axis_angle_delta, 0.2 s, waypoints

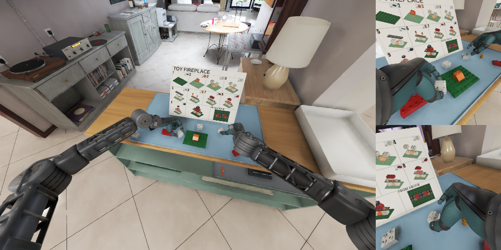R 691 -105 56, 42 54 -73, 78 -63 -1, 36, tips 15 12 124, 15 81 125, 7 44 74, -10 40 66. L 615 150 50, -15 -50 -85, -95 30 0, 12, tips 12 -27 123, 23 -66 125, 6 -44 70, -10 -40 61. Base. Camera 234 16 617, 61 13 -78, 21 -98 0

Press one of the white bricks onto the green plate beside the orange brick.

right position: 0.0 0.0 0.0; gripper: 3.6; thumb: 0.0 0.0 0.0; index: 0.0 0.0 0.0; middle: 0.0 0.0 0.0; ring: 0.0 0.0 0.0
left position: 0.2 -2.4 0.6; rotation: 0.00 0.00 1.00 8.5; gripper: 0.0; thumb: 0.8 -3.0 -1.1; index: -0.3 2.9 -1.2; middle: 0.0 0.0 -0.3; ring: 0.0 0.0 -0.3
base: 0.0 0.0 0.0
